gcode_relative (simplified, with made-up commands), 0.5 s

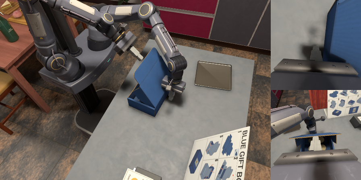R 459 -13 1123, 76 -1 -64, -1 -100 0, 0. L 626 -7 891, -1 -17 -98, -100 2 0, 0. Base. Camera 830 -576 1759, -37 48 -79, 86 50 -10

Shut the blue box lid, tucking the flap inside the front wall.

T1 G91 G1 X-1.4 Y0.1 Z-18.8 A0.0 B0.0 C0.1 S0.0
T2 G91 G1 X-0.4 Y-0.1 Z0.3
